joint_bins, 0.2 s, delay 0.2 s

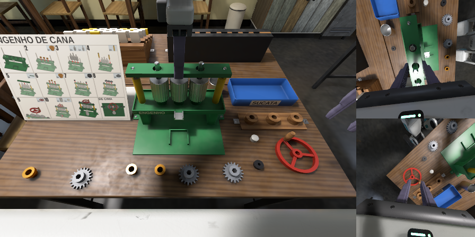R joints 138 80 -118 122 -73 103 -89, 334 -365 233, 0 0 -100, 76 64 0, 33. L joints 113 5 -103 68 115 -90 150, 502 -2 240, 0 1 -100, -100 0 0, 46. Torso joints 330. Base. Head 0 55. Camera 142 0 508, 57 0 -82, 0 -100 0

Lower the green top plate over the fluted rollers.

128 128 128 128 128 128 128 66 126 128 127 129 127 130 128 71 128 128 128 128 128 128
